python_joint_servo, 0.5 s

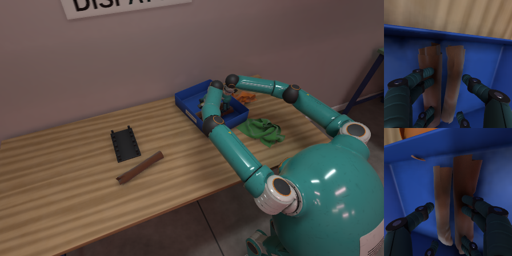R joints 110 31 -69 55 73 -81 -133, 703 -53 60, 34 0 -94, -94 -1 -34, 52, tips 0 -36 145, 12 34 147, -12 34 147. L joints 120 33 -92 54 -87 70 50, 702 49 62, 33 0 -94, 94 2 33, 53, tips 0 36 145, 12 -35 147, -12 -34 147. Torso joints 411. Base. Camera -85 678 977, 57 -39 -72, -56 -83 1
right.servo_j([1.923, 0.550, -1.203, 0.962, 1.274, -1.414, -2.318])
right.gripper.move(0.052)
right.move_thumb(0.000, -0.036, 0.145)
right.move_index(0.012, 0.034, 0.147)
right.move_middle(-0.012, 0.034, 0.147)
left.servo_j([2.098, 0.569, -1.602, 0.948, -1.520, 1.227, 0.868])
left.gripper.move(0.053)
left.move_thumb(0.000, 0.036, 0.145)
left.move_index(0.012, -0.035, 0.147)
left.move_middle(-0.012, -0.034, 0.147)
torso.move(0.411)
base.move(0.000, 0.000, 0.000)

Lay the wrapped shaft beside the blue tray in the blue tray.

right.servo_j([1.937, 0.503, -1.203, 0.849, 1.266, -1.388, -2.381])
right.move_thumb(0.000, -0.035, 0.145)
right.move_index(0.012, 0.035, 0.147)
left.servo_j([2.091, 0.520, -1.595, 0.836, -1.516, 1.223, 0.804])
left.move_index(0.012, -0.034, 0.147)
